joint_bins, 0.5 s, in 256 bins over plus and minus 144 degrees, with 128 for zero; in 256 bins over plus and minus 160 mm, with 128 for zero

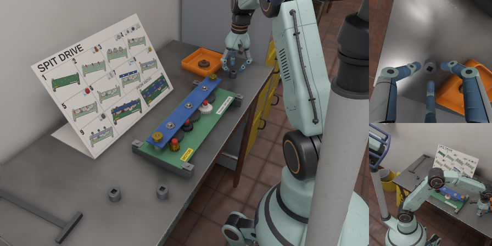R joints 52 28 84 10 62 -56, 330 -425 908, -1 1 -100, 100 -1 -1, 47, tips 0 -31 147, 27 16 146, -27 16 146. Torso joints 164. Base. Camera 9 547 1499, 36 -65 -67, -87 -50 1

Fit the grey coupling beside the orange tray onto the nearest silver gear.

128 129 130 128 124 128 68 128 132 128 125 127 128 131 126 128 128 128 128 128
